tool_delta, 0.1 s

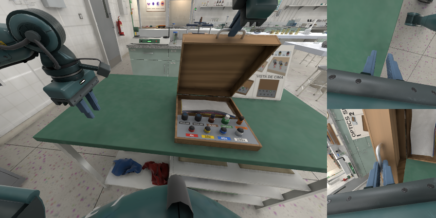R 219 30 422, 7 70 71, -6 71 -70, 8. L -225 228 262, 0 100 9, -12 9 -99, 24. Base. Head 6 40. Camera 1182, 0 64 76, 100 0 0

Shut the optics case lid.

R502489513500501499499 L500500500 B486500500
